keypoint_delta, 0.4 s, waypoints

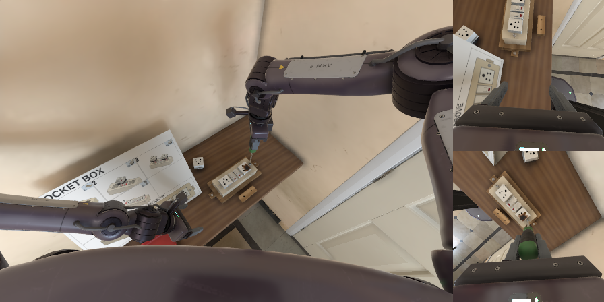R 100 570 413, 1 100 0, -3 0 100, 29. L -119 683 177, 39 87 30, 61 0 -79, 88. Base. Head 4 57. Camera 775, 0 84 55, 100 0 0

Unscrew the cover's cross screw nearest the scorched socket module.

R501503499513500538484499463 L500500500 B500500500
